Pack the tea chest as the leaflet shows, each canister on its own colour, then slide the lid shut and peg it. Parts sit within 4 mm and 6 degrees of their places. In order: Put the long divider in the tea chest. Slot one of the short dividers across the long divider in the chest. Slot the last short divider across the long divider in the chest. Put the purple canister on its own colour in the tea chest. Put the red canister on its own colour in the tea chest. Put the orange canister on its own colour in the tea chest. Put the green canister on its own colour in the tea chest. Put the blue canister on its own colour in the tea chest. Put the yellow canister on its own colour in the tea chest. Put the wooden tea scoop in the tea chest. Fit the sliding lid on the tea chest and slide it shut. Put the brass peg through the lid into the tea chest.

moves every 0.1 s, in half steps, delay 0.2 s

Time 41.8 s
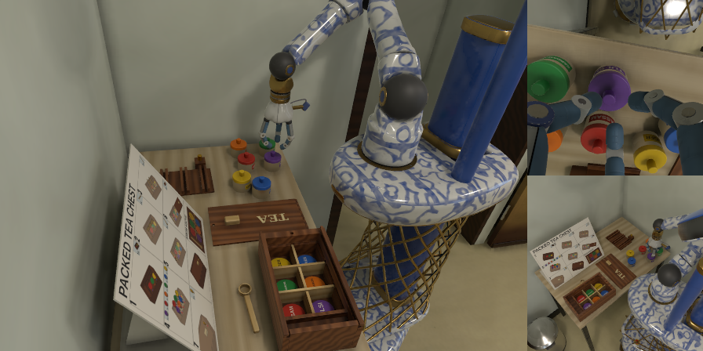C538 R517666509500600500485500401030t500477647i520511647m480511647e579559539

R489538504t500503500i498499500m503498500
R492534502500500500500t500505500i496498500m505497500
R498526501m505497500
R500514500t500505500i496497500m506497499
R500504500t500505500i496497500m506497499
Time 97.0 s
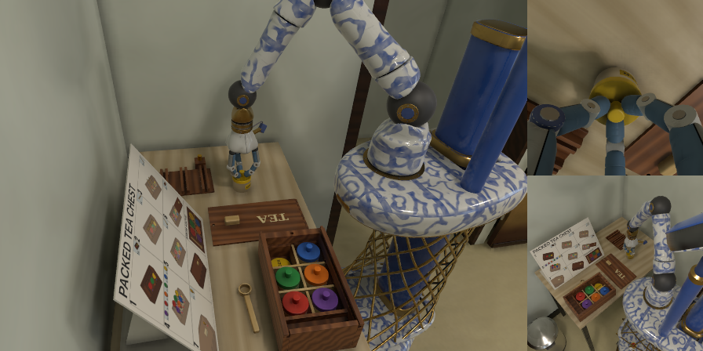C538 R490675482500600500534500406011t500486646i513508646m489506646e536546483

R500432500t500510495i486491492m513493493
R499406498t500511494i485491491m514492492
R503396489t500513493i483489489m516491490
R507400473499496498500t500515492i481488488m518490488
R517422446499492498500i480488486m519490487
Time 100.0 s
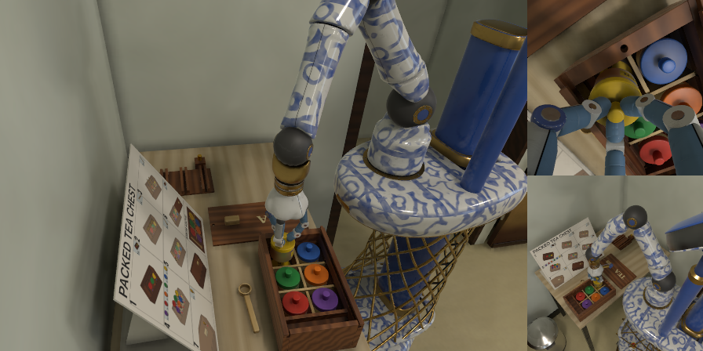C538 R517663403499600502565502424009t500487646i512507646m490506645e545535443

R500534500
R500528500t500512494i485490491m514493492
R500518500t500504498i495496497m505497497
Rt500499500i501500500m499500500
Rt500499500i501501500m499501500
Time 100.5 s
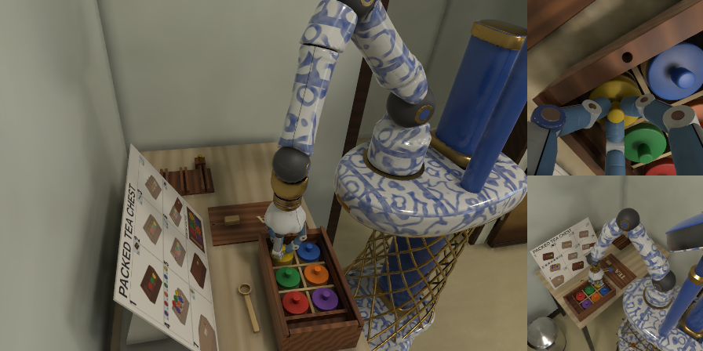C538 R517673403499600502565502424010t500487646i512507646m490506646e539541438

Rt500499500i501501500m499501500
Rt500498500i502501500m498501500
Rt500497500i502501500m498501500
hold
Rm498501500
Rm498501500
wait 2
R500482500
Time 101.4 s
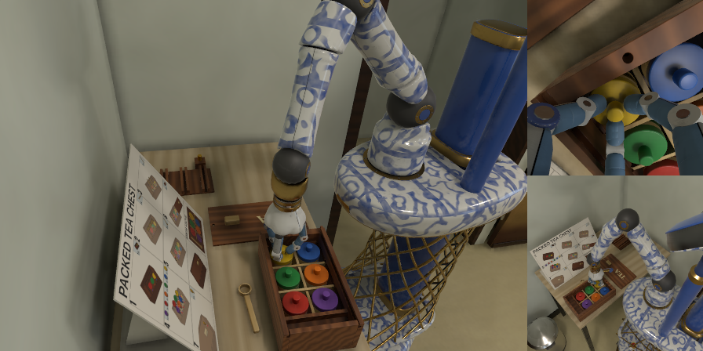C538 R517673403499600502565502424019t500482646i516509646m485508646e539541438

R500464500500502500500t500502501i499499501m501500501
R494448494500514500500t500502499i498499499m501499499
R485444486499532498500t500507497i491494496m509495496
R471458475499554498500t500501500i498499500m501500500
R464480470500570496500t500506498i493496497m506496497
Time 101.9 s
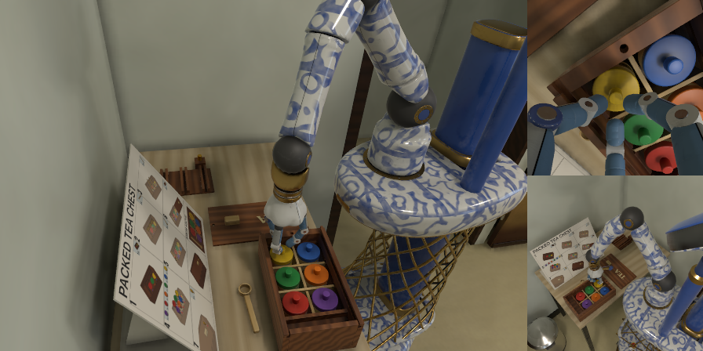C538 R516665402499600502559502420017t500484646i514508646m486508646e542538440

R461494465500578496500t500498502i503502502m497502503
R458498464498580497500t500502500i497498499m502499500
R459500466499580498500t500497501i504502502m497502502
R459500466499580498500t500498501m498501501
R461502465499580498500
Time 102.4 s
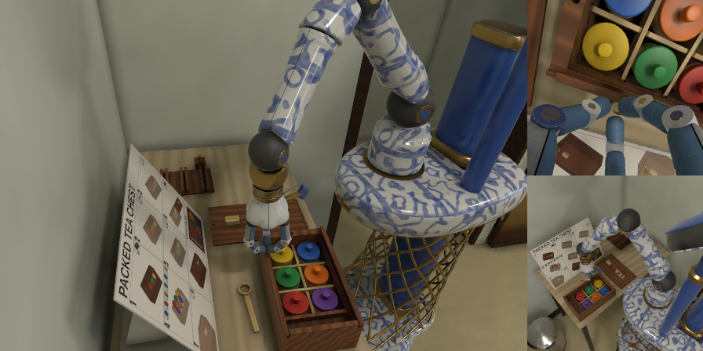C538 R508660394503600500504500400009t500487646i511506645m489506645e542539437

R461504465499578498500
R463516468498574497500
R468532473499566498500
R478556483500544500500
R490574492498520501500
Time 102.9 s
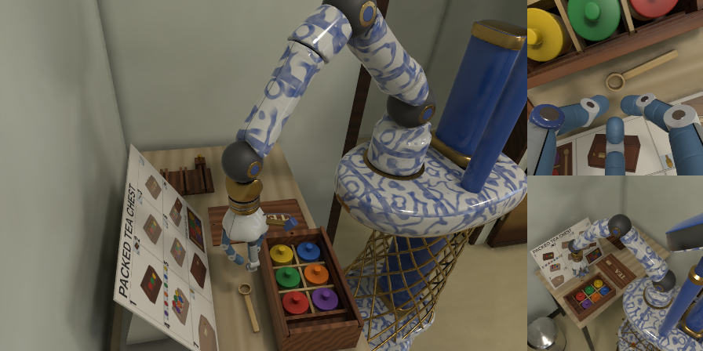C538 R496663384505600496432500427014t500485647i513507646m487507646e538545429

R497568499
R501548502
R503524501
hold
R501500502500500500500
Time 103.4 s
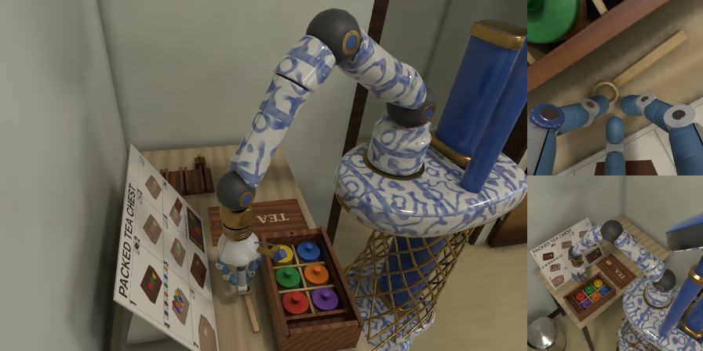C538 R494678382504600494422500437014t500485647i513507646m487507646e532556423

hold
R500502500
R495514499
R492528498
R493534500
R498530501
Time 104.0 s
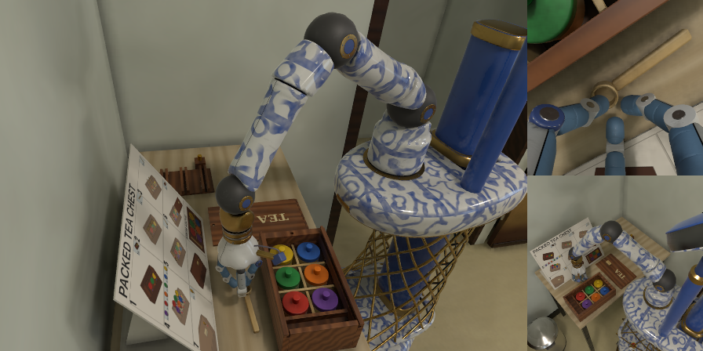C538 R494680382504600494422500437014t500485647i513507646m487507646e531557422

R501516502
hold
R500504500t500502500i498499500m502499500
Rt500504500i496498500m504498500
hold
Rt500504500i496498500m504498500
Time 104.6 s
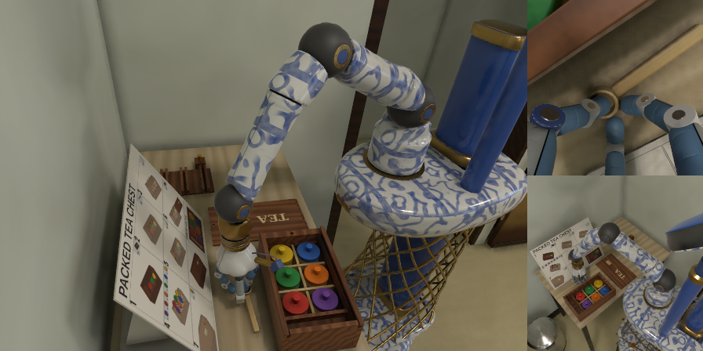C538 R493685382504600494422500437013t500486646i513507646m487507646e529561421

Rt500498501i501500500m504498500
Ri501500500m504498500
Rt500499500i499499499m501499499
Rt500503499i494496497m504498497
Rt500507497i490494495m507495495
Rt500509497i489493494m510494494
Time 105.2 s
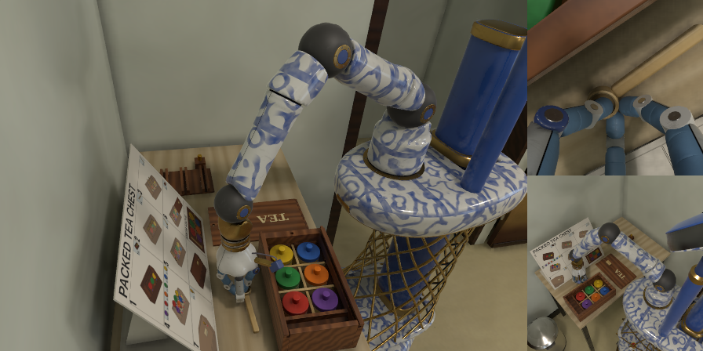C538 R493685382504600494422500437005t500489646i510506647m492505647e529561421

Ri492494495
Rt500507497m509493494
Ri494494496
hold
hold
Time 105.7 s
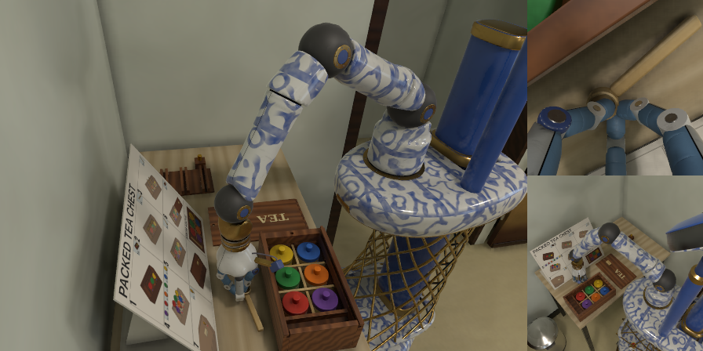C538 R493685382504600495422500437001t500491646i507505645m494505646e529561421

R500486500
R500468500
R500438500t500505497i495495497m506493496
R499414498t500504498i497496498m504494497
R499396498t500505497
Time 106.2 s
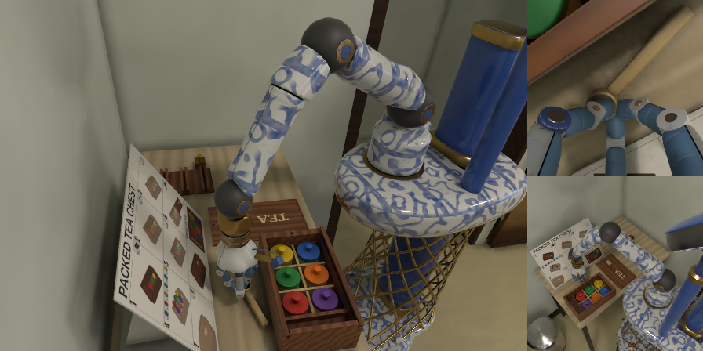C538 R493681382504600494422500437001t500491646i507504645m494504646e530559422

R501390497502502499500t500507496i495496497m506493495
R505400497502508499500t500508496i494495496m507493495
R515418494502516499500m507492495
R535446484503534498500
R553470476506552499500
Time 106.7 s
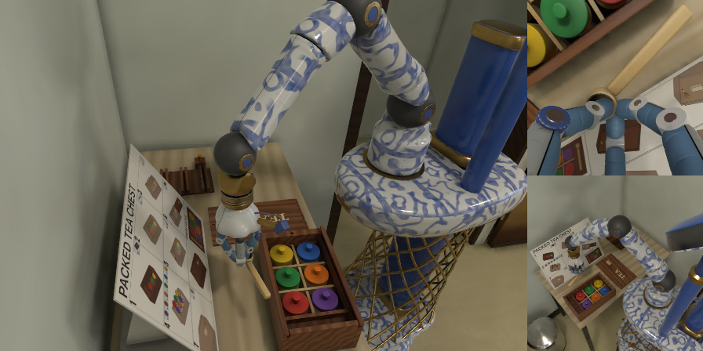C538 R494654382504600495420500440001t500490646i507504645m494504646e540545427

R564488472506566499500
R571498470506572499500
R575500470506576499500
R575500470509576499500
R574498468509576499500
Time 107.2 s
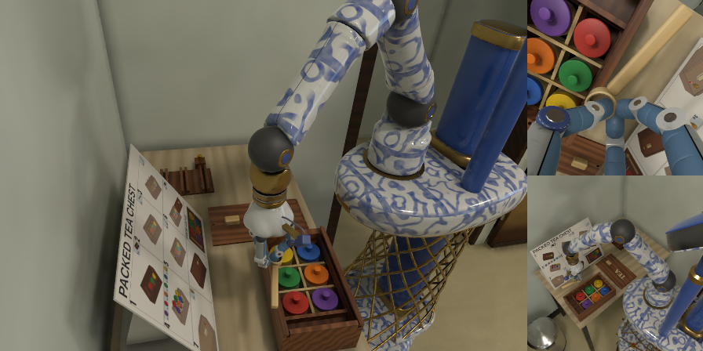C538 R510649375503600497400502490001t500490646i507504645m494504646e553538423

R574500468507576500500
R574500468506576499500i495495497m506491495
R572500469506574499500
R571504470507572500500
R565514473505566501500
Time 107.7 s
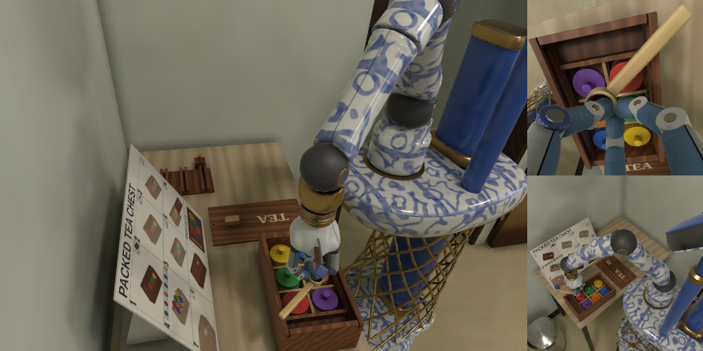C538 R530649367503600501418502557001t500490646i507504645m494503646e566535415

R546534480504550500500
R526550489502532499500
R511550496500514500500i498497498m504493496
R504538500t500507497i499497499m504494497
R501520502500500500500i500497499m503495497
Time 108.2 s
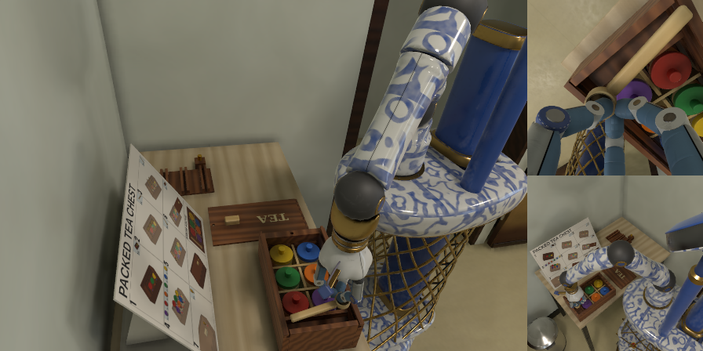C538 R543657361504600504451499587001t500490646i507503645m494503646e574538408

hold
R500500500
hold
R500500500500502500500
R504502500500512500500
R507506500500520500500
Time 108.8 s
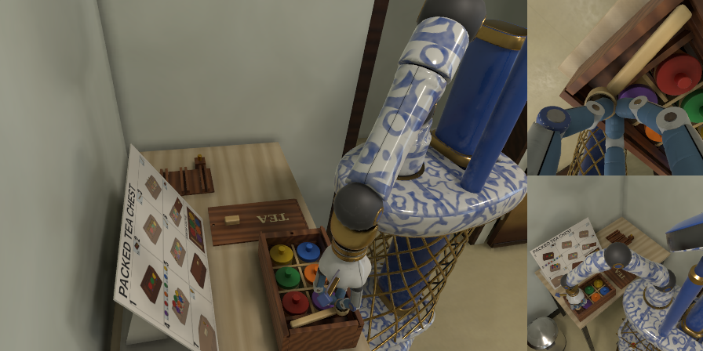C538 R543661361504600504452499588001t500490646i508504646m493503646e573541405

R507518500501518502500
R503528501501512502500
R500530500500506500500
R500528500
R500524500
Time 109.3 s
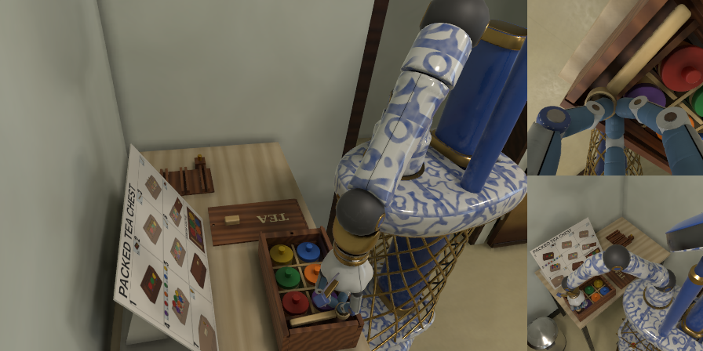C538 R544665361504600504463498593001t500490646i508504646m493503646e574542403

R501520502
hold
Rt500506497i499498499m503496498
R500500500t500502499i500499500m501499499
Rt500499500i501500500m499500500
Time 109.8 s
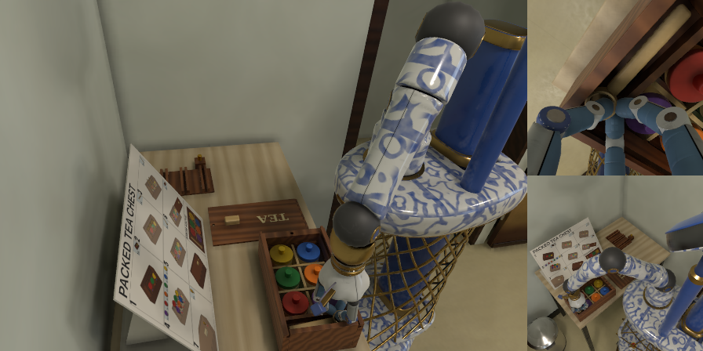C538 R544670361505600503464498593001t500490646i508504646m493503646e573545400

Rt500498500i501500500m499500500
Rt500498500i502501500m498500500
Rt500498500i503501500m497501500
Rt500498500i503501500
Rt500498500i502501500
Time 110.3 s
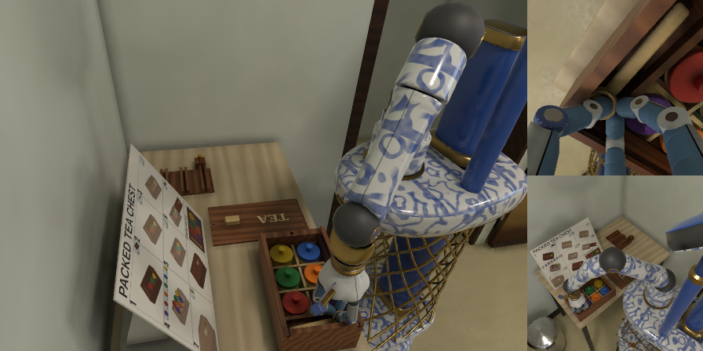C538 R544670361505600503464499593004t500488646i509504646m492504646e573545400

Rt500497500
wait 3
R500498500t500497501
R500490500
R500478500
R500462500t500500501m499501500
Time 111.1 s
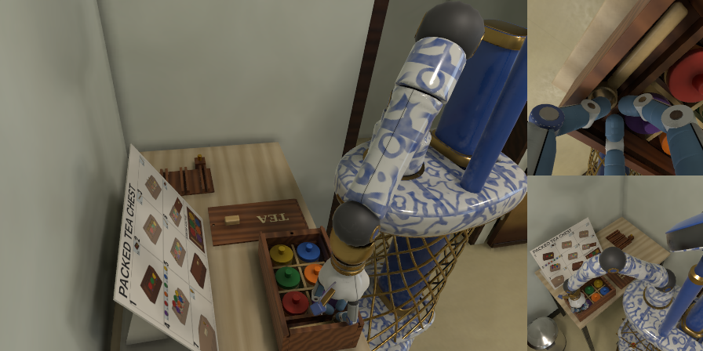C538 R544670361505600503464499593009t500487645i512506646m490505646e572545400

R500454500t500501500i501501500m498501500
R500460500m498502500
R500470500t500501500i501501501
R499482498m499501501
R500494500
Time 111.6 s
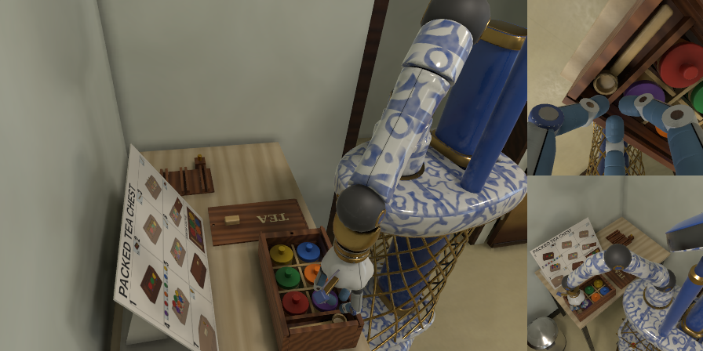C538 R544661362504600503464499593012t500485646i512506646m488506646e575541405

hold
hold
R497490506500496500500t500497500i502502500m498501500
R490480515500490500500t500492500i507505500m493504500
R474480534500474500500t500487500i511507500m488507500
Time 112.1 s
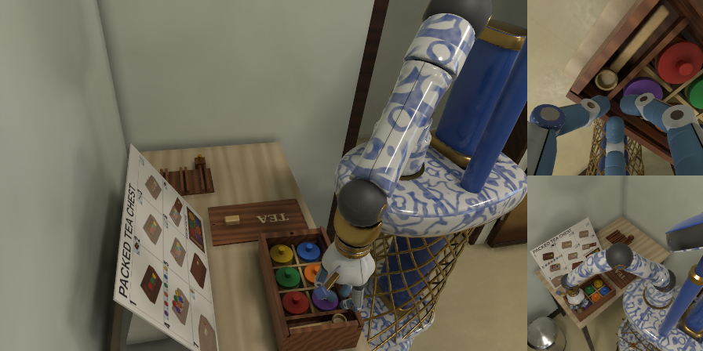C538 R544659362504600503464498593013t500485647i513507647m487507647e575540406

R458488555499458498500t500484500i515509500m485509500
R441500578497444499500t500485500i514508500m486508500
R432510590497436499500
R428514598497430499500
R427514601497426499500
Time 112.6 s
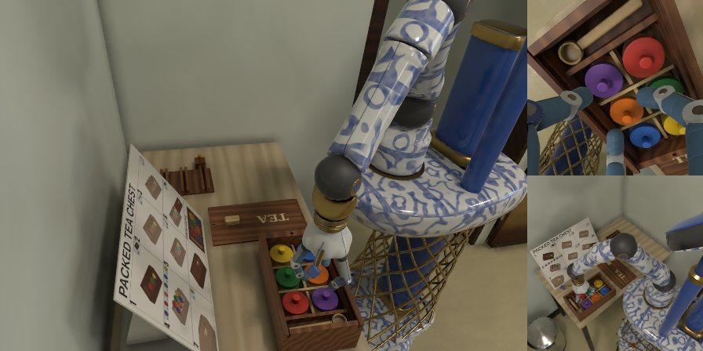C538 R534656375503600503434500575051t500466647i529517647m471517647e570535413

R427514601497426499500
R426514599497426499500
R426514599497426499500
R426514599497426499500
R426516599497426502500
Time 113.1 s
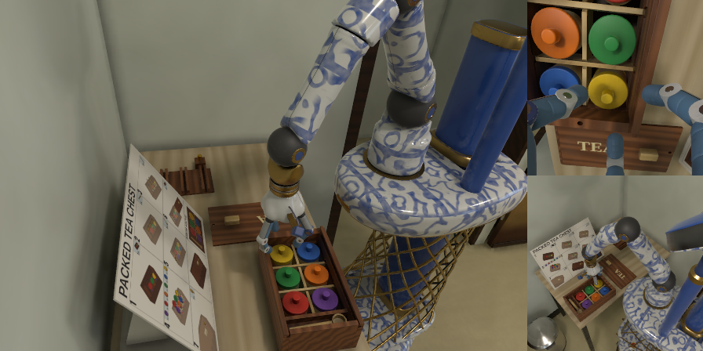C538 R513660402502600502401501517058t500463647i532519647m468519647e556534427

R426516599497426502500
R428520595498430501500
R432528590497434499500
R446542571498448501500
R464552549498464501500
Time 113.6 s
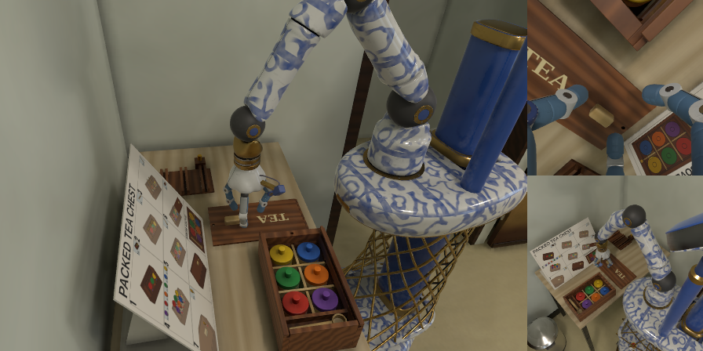C538 R494665428500600501412501452058t500463647i532519647m468519647e541538444

R482548524500480500500
R494536510501492502500
R499520503
hold
hold
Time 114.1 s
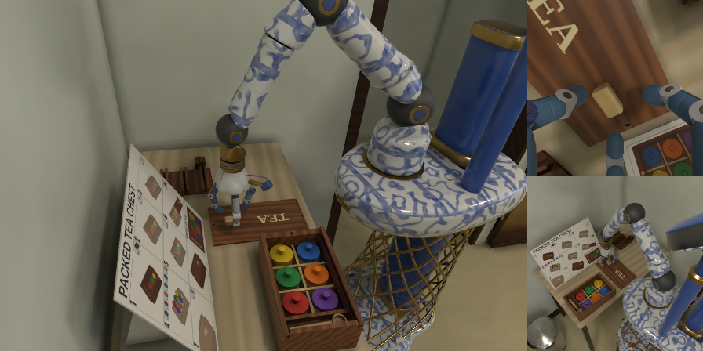C538 R487677438500600500426500433058t500463647i532519647m468519647e530547452

hold
R497516499
R494532501t500503500i497498500m503498500
R494538501t500509500i492496500m508495500
R498532501t500512500i489494500m511494500
R500520500t500512500i489494500m511494500
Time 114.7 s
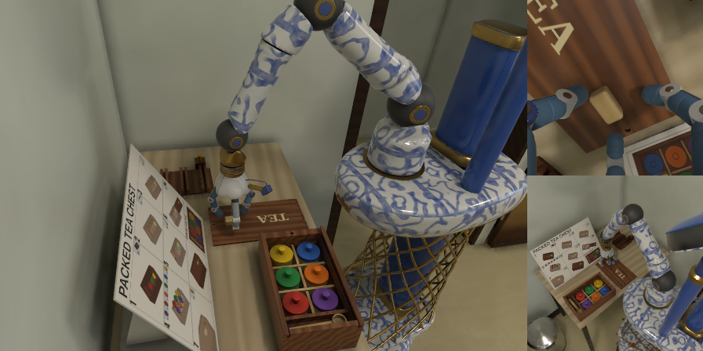C538 R486680437500600500426500433057t500464647i532518647m468518647e527550451

Rt500498500i489493500m500499500
Rt500507497i494496497m509493496
R500504500t500515493i488493492m517488491
Rt500522491i484491488m524484487
Ri487493492m522484488
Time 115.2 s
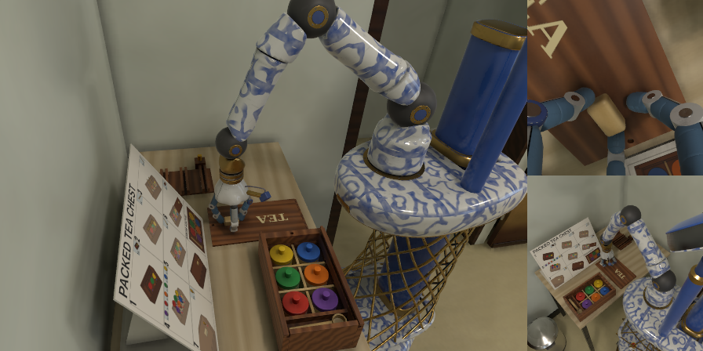C538 R485685438500600500426500433037t500470647i517510646m475516647e525553451

Ri493496496m522481488
Ri495497497m521480488
hold
hold
Ri494497497m519478488
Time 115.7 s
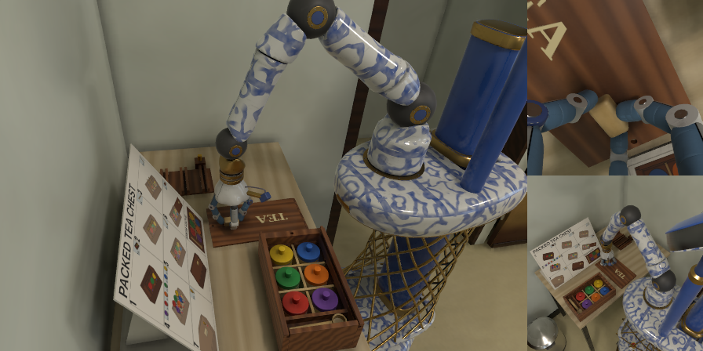C538 R485685438500600500425500433027t500473646i509505640m478518646e525553451

Rt500514495i500501501m512481493
hold
Ri499501500
Rm512480492
hold
Ri497499499m513479492
Rt500516494m513479491
R500498500i497499498m514478491
R500484500t500518493i496498497m515478490
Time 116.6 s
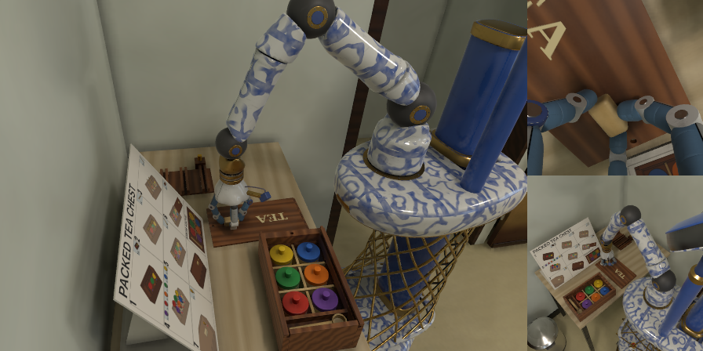C538 R485685438500600500426500433028t500472647i509506641m477517646e525553451

R500464500m516477489
R500432500t500519492
R498404501499500498500
R498388504499504498500t500520492i495498498m518476488
R498388508499508498500i495498497
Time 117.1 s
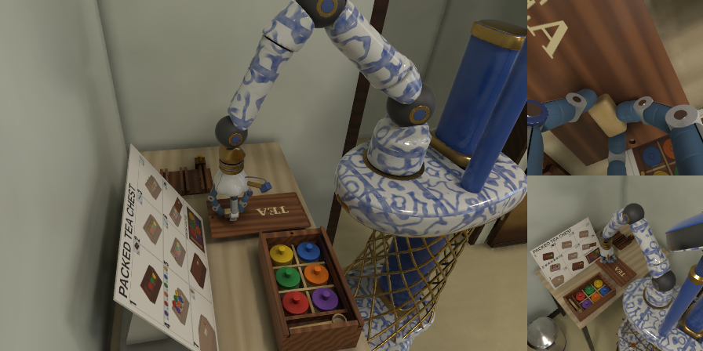C538 R485674438499600500426500433028t500472647i508505640m477516646e529548452

R498414517499518498500
R498444529501530497500
R503472545501548497500
R512490556502562499500i497498498m518476487
R525500559503572498500
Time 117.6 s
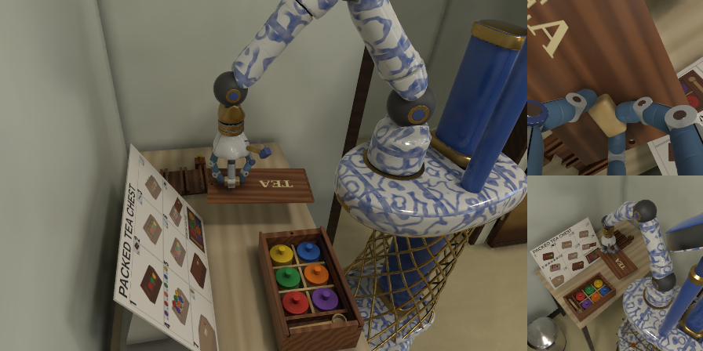C538 R485652443500600500415500447027t500472647i507505640m477516646e543535456

R538500557502578496500
R550500554502580496500
R558498552502580496500
R564498546502580496500t500521491m518475487
R566500542505578497500
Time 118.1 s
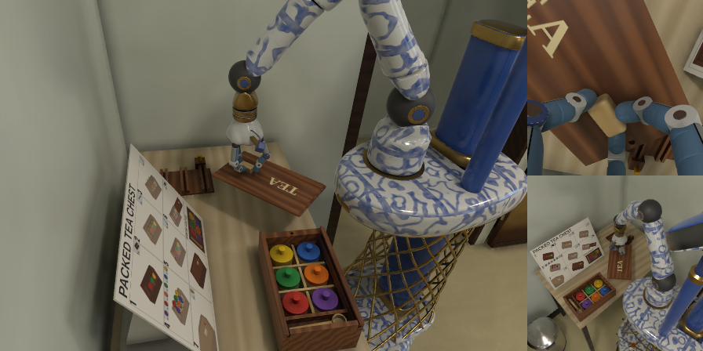C538 R495652458501600500401501514027t500472647i507505640m477515646e548531457

R564506539505574497500i498499499
R560516535502566496500
R541524522501544497500
R520528511502522499500
R507518505502508499500
